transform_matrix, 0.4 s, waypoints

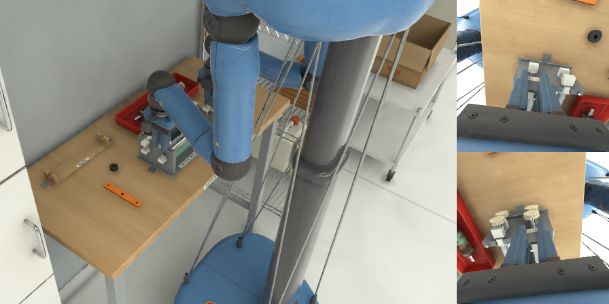R 329 -134 953, 0 1 -100, -100 1 0, 19. L 328 132 952, 0 0 -100, 100 0 0, 19. Base. Camera -388 1014 1992, 35 -64 -68, -83 -55 9
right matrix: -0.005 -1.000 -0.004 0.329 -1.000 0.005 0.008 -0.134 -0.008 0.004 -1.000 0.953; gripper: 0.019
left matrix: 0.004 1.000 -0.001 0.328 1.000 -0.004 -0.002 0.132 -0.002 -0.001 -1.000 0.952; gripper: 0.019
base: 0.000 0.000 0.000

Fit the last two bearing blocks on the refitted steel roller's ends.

right matrix: 0.004 -1.000 -0.001 0.330 -1.000 -0.004 0.000 -0.134 0.000 0.001 -1.000 0.933; gripper: 0.009
left matrix: -0.005 1.000 -0.001 0.329 1.000 0.005 -0.002 0.132 -0.002 -0.001 -1.000 0.932; gripper: 0.009
